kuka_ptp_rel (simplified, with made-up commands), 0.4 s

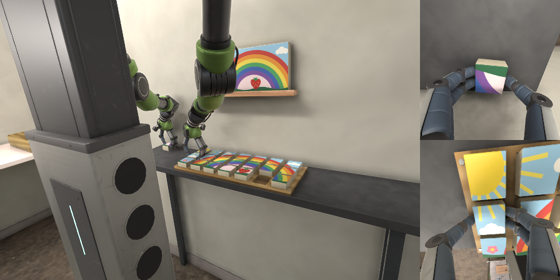R joints -46 22 52 35 -50 119, 432 206 35, 1 -1 -100, -1 -100 1, 50, tips 0 -35 145, 12 32 147, -12 32 146. L joints 23 16 61 -39 -60 -101, 528 469 27, 5 -1 -100, 9 100 -1, 47, tips 0 33 146, 12 -32 147, -12 -32 147. Torso joints 816. Base. Camera -329 -454 408, 77 57 -29, 57 -82 -10

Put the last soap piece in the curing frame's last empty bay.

R: PTP_REL {A1 -0.06, A2 -1.71, A3 7.16, A4 -2.71, A5 -4.60, A6 4.20}
R: GRIP(53.7)
R: SET_index({index_x 0.0, index_y 2.3, index_z -0.3})
R: SET_middle({middle_x 0.0, middle_y 2.5, middle_z -0.3})
L: PTP_REL {A1 0.07, A2 -0.99, A3 4.00, A4 1.04, A5 -2.28, A6 -2.18}
L: GRIP(30.3)
L: SET_thumb({thumb_x 0.0, thumb_y -9.8, thumb_z -2.1})
L: SET_index({index_x 0.0, index_y 7.6, index_z -1.3})
L: SET_middle({middle_x 0.0, middle_y 7.5, middle_z -1.3})
